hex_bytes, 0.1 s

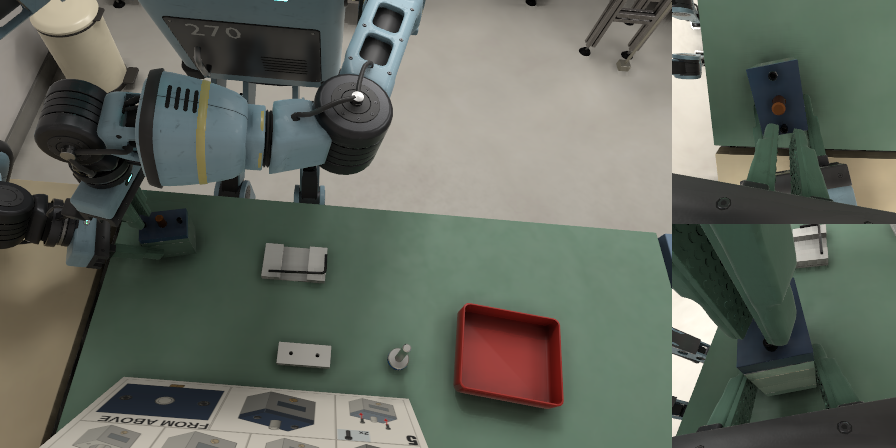R -259 709 336, 81 57 14, 17 0 -99, 48. L -262 635 336, 1 100 -2, -25 -1 -97, 13. Base. Camera 740, 5 89 46, 100 -5 0

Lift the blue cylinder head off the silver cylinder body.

800800800800800800A7A8157F57D57FB805A38E2D800800800
